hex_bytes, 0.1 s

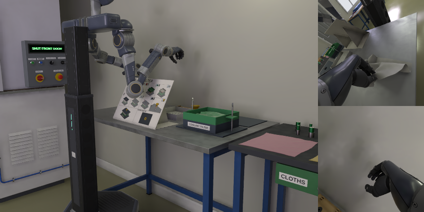R 120 33 2003, 37 71 60, 37 -71 60, 21, tips 15 29 124, 21 65 126, 4 65 126, -13 65 121, -27 68 109. L -209 310 2333, 0 100 -2, 5 2 100, 0, tips 15 -38 124, 21 -52 126, 3 -52 125, -13 -47 122, -28 -49 109. Base. Camera 1270, 0 17 99, 100 1 0

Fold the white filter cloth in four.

800800800800800800C648008008008008008008008008008008008008008008007FB7E679D80E7FF753FFF800800800800800800800800800800800800800800800800800800
